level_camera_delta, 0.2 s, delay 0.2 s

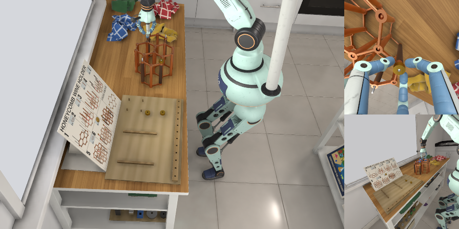R -83 1021 1501, 0 100 1, -16 -1 99, 27, tips 0 -24 146, 14 8 144, -18 16 146. Base. Camera 1189, 4 75 66, 100 -6 0

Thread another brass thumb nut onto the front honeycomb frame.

R501473481500493500510t500497501i508506503m494498501 B500500500
